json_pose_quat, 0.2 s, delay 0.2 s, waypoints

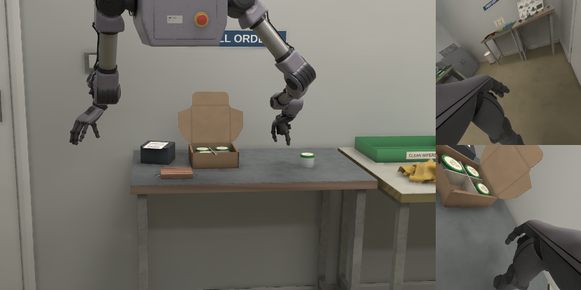R 378 -558 117, 9 -23 -97, 97 23 4, 43, tips 15 7 125, 24 86 126, 5 44 74, -11 40 66, -27 38 60. L 478 280 151, 13 1 -99, 44 -90 5, 96, tips 15 12 123, 26 -105 124, 5 -106 125, -16 -106 122, -40 -102 103. Base. Camera -1981 490 671, 93 -30 -22, -30 -95 1
{"right": {"position": [0.378, -0.558, 0.117], "rotation": [0.108, 0.619, 0.775, -0.063], "gripper": 0.043, "thumb": [0.015, 0.007, 0.125], "index": [0.024, 0.086, 0.126], "middle": [0.005, 0.044, 0.074], "ring": [-0.011, 0.040, 0.066], "little": [-0.027, 0.038, 0.060]}, "left": {"position": [0.478, 0.280, 0.151], "rotation": [0.008, 0.972, 0.225, 0.065], "gripper": 0.096, "thumb": [0.015, 0.012, 0.123], "index": [0.026, -0.105, 0.124], "middle": [0.005, -0.106, 0.125], "ring": [-0.016, -0.106, 0.122], "little": [-0.040, -0.102, 0.103]}, "base": [0.000, 0.000, 0.000]}

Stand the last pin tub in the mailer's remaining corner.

{"right": {"position": [0.351, -0.647, 0.126], "rotation": [0.079, 0.690, 0.717, -0.071], "middle": [0.005, 0.044, 0.073], "ring": [-0.012, 0.040, 0.066], "little": [-0.027, 0.038, 0.059]}, "left": {"position": [0.478, 0.280, 0.152]}}
